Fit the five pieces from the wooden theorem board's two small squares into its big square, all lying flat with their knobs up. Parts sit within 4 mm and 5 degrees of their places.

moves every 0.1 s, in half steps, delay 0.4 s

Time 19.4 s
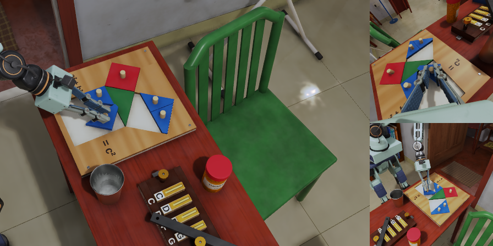C560 R476750393571570508512499401015e371635399

R511500500500464500500
R509500499500470500500
R506500500500476500500
R504500500500484500500
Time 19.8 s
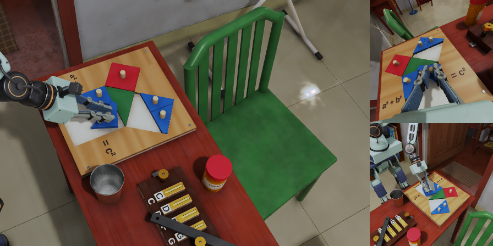C560 R478750393566570527539499408015e384632396

R504500500500488500500
R502500501500490500500
R503502499500492500500
R503504499500492500500
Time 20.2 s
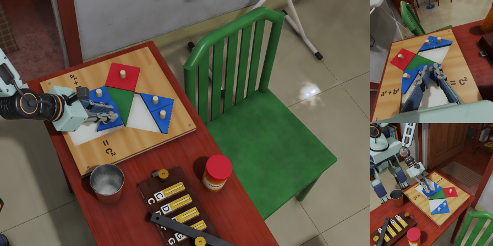C560 R480750393559570541557500418015e393632394

R502504501500494500500
R502504501500496500500
hold
R500502500
